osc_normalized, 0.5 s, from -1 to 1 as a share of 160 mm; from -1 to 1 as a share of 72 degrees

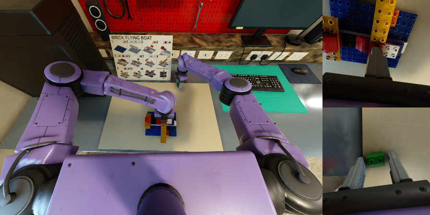R 639 -150 31, 0 0 -100, -98 -21 0, 48. L 335 -22 90, 0 0 -100, -6 -100 0, 0. Base. Head -1 63. Camera 113 -1 684, 45 -1 -89, -2 -100 0

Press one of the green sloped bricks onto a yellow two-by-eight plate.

[0.002, 0.006, -0.001, 0.000, 0.000, 0.000, 1.00, -0.003, -0.001, 0.033, 0.000, 0.000, 0.000, 0.98, 0.000, 0.000, 0.000, 0.000, 0.000]
